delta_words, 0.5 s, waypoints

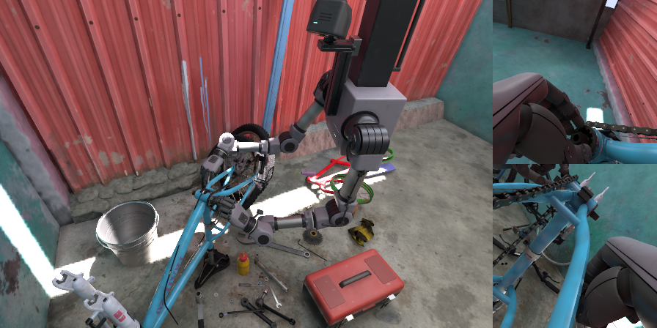R -160 889 924, -26 90 -34, -38 -42 -82, 0, tips 13 39 124, 21 49 125, 5 49 124, -11 41 60, -27 38 55. L -100 792 724, -90 -1 44, 11 96 25, 21, tips 16 -29 124, 22 -65 126, 5 -65 125, -11 -40 66, -27 -38 60. Base. Camera 1335, 1 64 77, 100 -1 0

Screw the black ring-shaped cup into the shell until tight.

R down 1 tipaway 1 tipleft 1 open 1t502505499i500502500m500499500r500500500l500500500 L left 7 away 3 tipnear 56 tipleft 27 open 1t499500499i500500499m500499501r500500500l500501500 B500500500
